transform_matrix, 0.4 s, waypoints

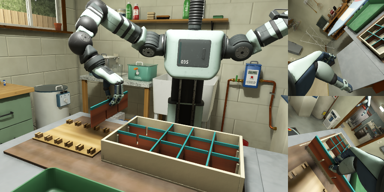R 500 -268 154, -3 1 -100, 11 99 0, 1, tips 13 31 105, 18 44 106, 4 44 105, -10 40 103. L 468 282 312, 0 0 -100, -100 0 0, 81, tips 13 10 103, 18 -89 104, 3 -89 105, -11 -90 102. Base. Camera 1095 -84 334, -96 -14 -25, -15 99 3
right matrix: -0.993 0.113 -0.032 0.500 0.112 0.994 0.008 -0.268 0.032 0.004 -0.999 0.154; gripper: 0.001; thumb: 0.013 0.031 0.105; index: 0.018 0.044 0.106; middle: 0.004 0.044 0.105; ring: -0.010 0.040 0.103
left matrix: -0.005 -1.000 -0.002 0.468 -1.000 0.005 0.001 0.282 -0.001 0.002 -1.000 0.312; gripper: 0.081; thumb: 0.013 0.010 0.103; index: 0.018 -0.089 0.104; middle: 0.003 -0.089 0.105; ring: -0.011 -0.090 0.102
base: 0.000 0.000 0.000

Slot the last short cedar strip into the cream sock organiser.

right matrix: -0.993 0.112 -0.042 0.522 0.111 0.994 0.015 -0.161 0.044 0.011 -0.999 0.135; gripper: 0.000; thumb: 0.013 0.038 0.103; index: 0.018 0.040 0.104; middle: 0.003 0.044 0.105; ring: -0.010 0.038 0.102
left matrix: -0.005 -1.000 -0.002 0.468 -1.000 0.005 0.000 0.282 0.000 0.002 -1.000 0.312
